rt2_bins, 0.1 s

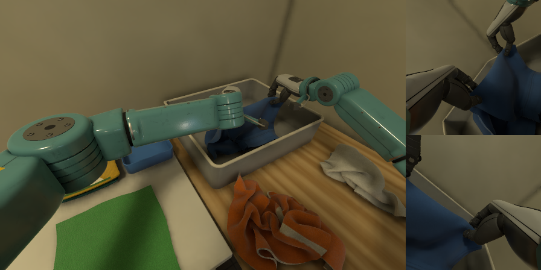R 730 -315 177, 46 10 -88, 86 20 47, 1, tips 20 35 124, 21 53 126, 5 50 125. L 662 -145 177, 45 -11 -89, -86 21 -46, 3, tips 15 -36 124, 23 -54 126, 2 -53 126. Base. Head -6 41. Camera 189 -8 503, 75 -8 -66, -10 -99 0

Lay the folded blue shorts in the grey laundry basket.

0 128 128 127 128 128 127 255 128 128 128 128 128 128 128 128 128 128 128 128 129 127 128 255 128 128 128 128 128 128 128 128 128 128 128 128 128 128
